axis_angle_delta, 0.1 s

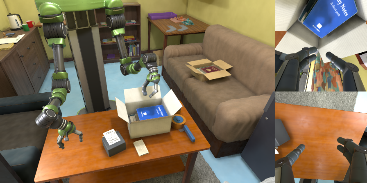R 613 -348 138, 0 0 -100, -12 -99 0, 86, tips 0 -53 146, 12 50 147, -12 50 147. L 613 179 289, 19 -46 -87, 93 38 0, 24, tips 0 21 145, 12 -20 147, -12 -19 147. Base. Camera 1376 -327 956, -71 40 -58, 50 87 -2

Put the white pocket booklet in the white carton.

right position: -0.1 0.0 0.0; gripper: 8.6; index: 0.0 0.0 0.0; middle: 0.0 0.0 0.0
left position: -0.1 0.0 0.0; gripper: 2.4; thumb: 0.0 0.0 0.0; index: 0.0 0.0 0.0; middle: 0.0 0.0 0.0
base: 3.6 4.1 3.9
